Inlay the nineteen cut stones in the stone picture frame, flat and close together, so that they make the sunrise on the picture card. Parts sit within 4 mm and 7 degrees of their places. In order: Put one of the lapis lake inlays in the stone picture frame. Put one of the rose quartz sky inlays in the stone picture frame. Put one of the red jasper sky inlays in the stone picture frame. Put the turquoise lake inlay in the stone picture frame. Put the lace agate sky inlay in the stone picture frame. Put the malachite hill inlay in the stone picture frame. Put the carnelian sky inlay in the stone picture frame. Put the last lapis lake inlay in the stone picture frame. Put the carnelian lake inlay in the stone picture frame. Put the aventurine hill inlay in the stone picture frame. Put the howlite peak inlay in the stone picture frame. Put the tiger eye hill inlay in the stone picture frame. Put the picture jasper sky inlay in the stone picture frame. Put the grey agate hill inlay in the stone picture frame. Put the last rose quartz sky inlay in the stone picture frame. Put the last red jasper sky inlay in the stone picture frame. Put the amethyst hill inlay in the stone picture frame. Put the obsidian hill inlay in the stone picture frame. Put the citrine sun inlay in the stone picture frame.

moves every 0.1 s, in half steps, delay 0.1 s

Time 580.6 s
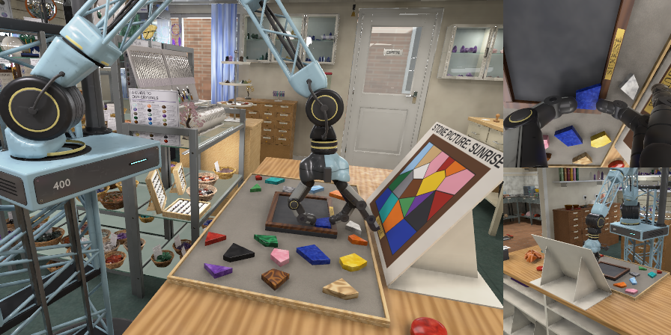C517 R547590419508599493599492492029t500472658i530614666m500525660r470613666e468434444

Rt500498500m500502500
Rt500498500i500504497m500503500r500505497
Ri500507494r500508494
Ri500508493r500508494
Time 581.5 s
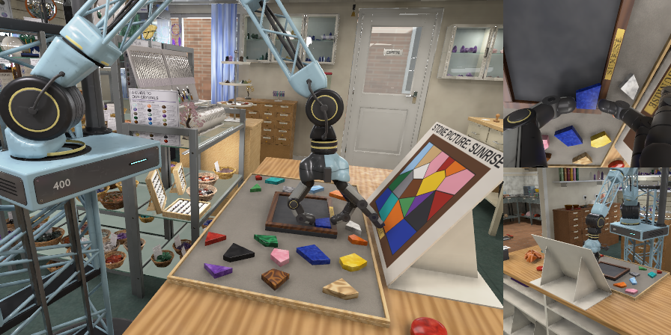C517 R547590419508599493599492492035t500470658i530625657m500528660r470623658e468434444

Rt500498500m500502500r500501499
R496494494
R489490489500502500500
R474490474502504502500
R461494457504506502500
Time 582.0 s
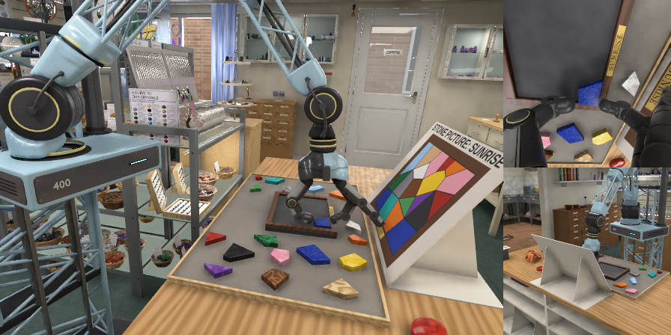C517 R545588418508599493599492492038t500468658i530625657m500530660r470624657e467433444

R447498440504510502500
R437498430504512502500
R430500427504512502500e479478453
R432500425506512502500e478480451
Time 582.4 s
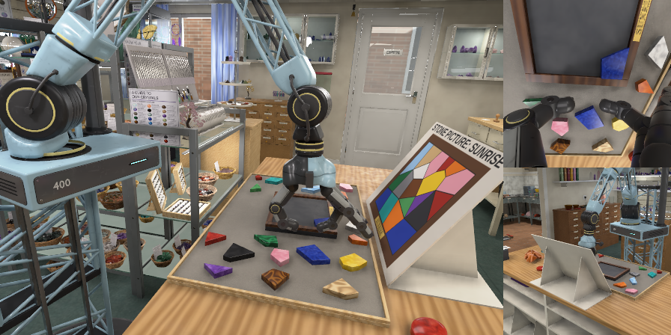C517 R533588405506600495599493484039t500468658i530625657m500530660r470624657e463428435

R439504434504510502500
R452506445504508502500
R465510462502506502500
R474514474
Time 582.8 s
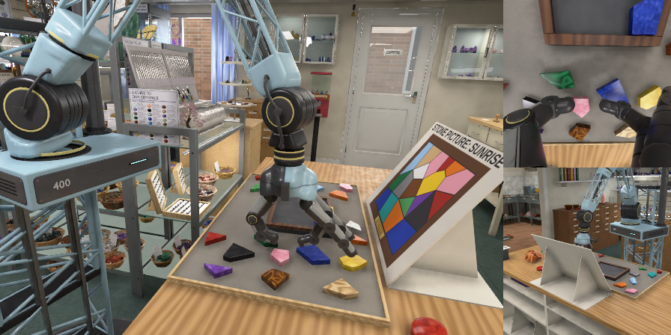C517 R521589392506600498597494477039t500468658i530625657m500530660r470624657e459425425

R487514487500502500500
R496510496
R500506498
hold
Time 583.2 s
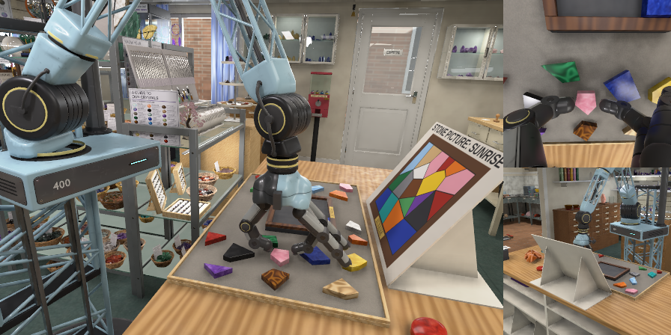C517 R519591389505600498597494476039t500468658i530625657m500530660r470624657e460425422

hold
hold
R500504502t500505500m500497500
R498510502t500506500m500495500
R498508502500502502500m500495500
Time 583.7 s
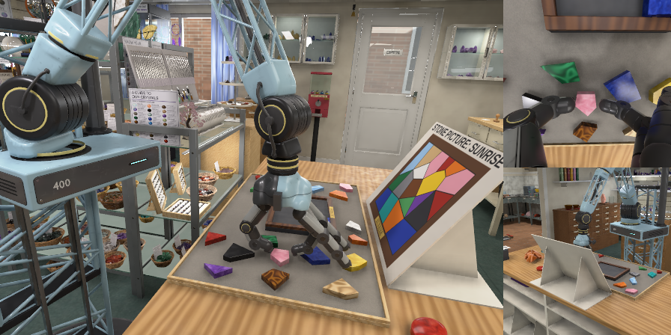C517 R519592390505600498597494476035t500470658i530625657m500529660r470624657e460426422

Rm500495500
R500500500500500500500t500502500m500495500
Rt500499500i500499501m500498499r500499501
Rt500499499i500497503m500498498r500496504
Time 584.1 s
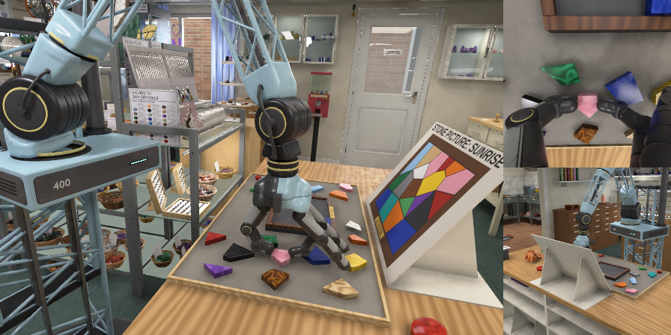C517 R518593390505600498597495475029t500473658i530625657m500525661r470624657e461426422

R500500500i500495504r500495505
R500498500t500502499i500495504m500497499r500493506
R500490500i500496503r500496504
R500480502500498500500i500495504
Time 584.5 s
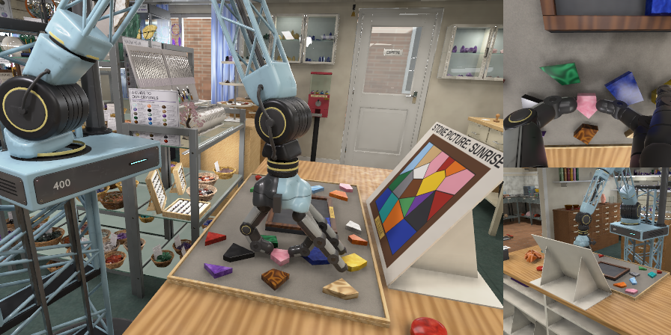C517 R518593390505600498597495475029t500472658i530619662m500525660r470619662e461426422

R501468514500486500500i500495504
R502462530500472500500i500495503
R504468550500456500500
R505480564500444500500
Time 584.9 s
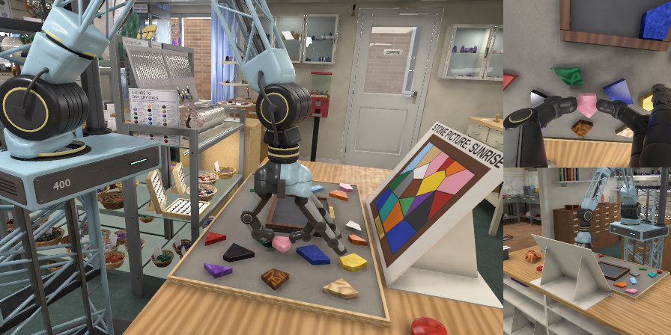C517 R519586394505600499599495489029t500472658i530613666m500525660r470616665e456423423

R505490572500436500500
R506494576500434502500
R506496576500432502500
R508496576502432500500
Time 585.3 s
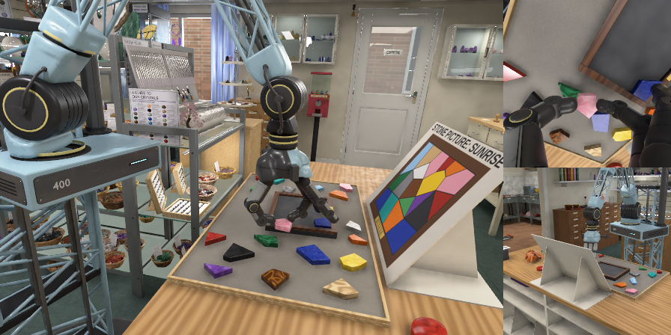C517 R520584410504600501593496536029t500472658i530613666m500525660r470616665e452420425

R506498576502434500500
R505498574502434500500e503502508
R505500574502436500500
R505502572500438500500
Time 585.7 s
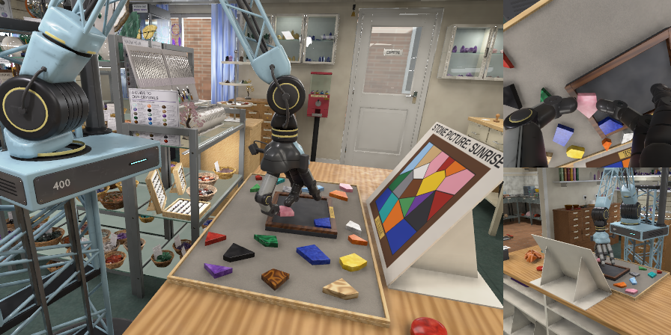C517 R522584426503600503564495577029t500472658i530613666m500525660r470616665e452420426

R505504562500446500500
R504506552502454500500
R503510538502466500500
R502512526502478500500
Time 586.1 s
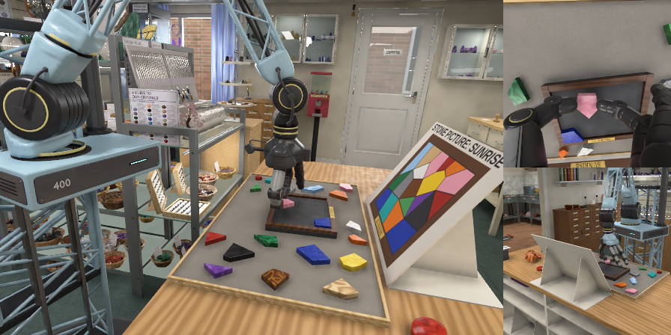C517 R523585439501600504530495595029t500472658i530613666m500525660r470616665e454421427

R501512514502488500500
R500510504
hold
hold
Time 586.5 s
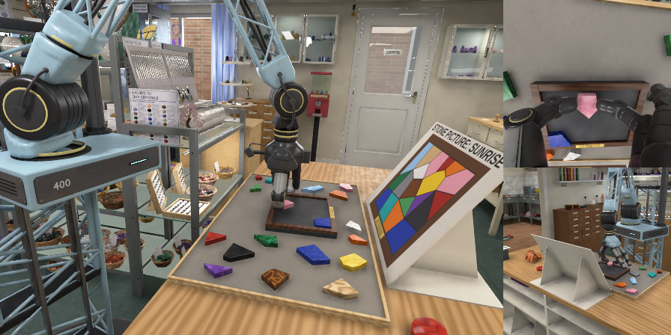C517 R523587441501600505522495597029t500472658i530613666m500525660r470616665e457423427

hold
R500502500500500504500
R502506502501500508500
R502508500501500508500
